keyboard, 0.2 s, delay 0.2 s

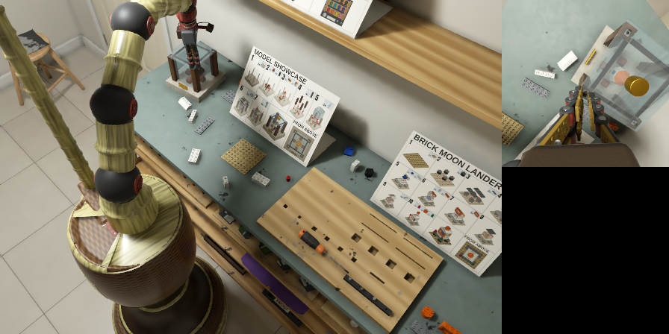R -238 1109 1330, 1 100 1, -2 -1 100, 8. Base. Camera 1298, -1 81 59, 100 1 0

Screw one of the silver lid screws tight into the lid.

> a2 s2 e26 x7
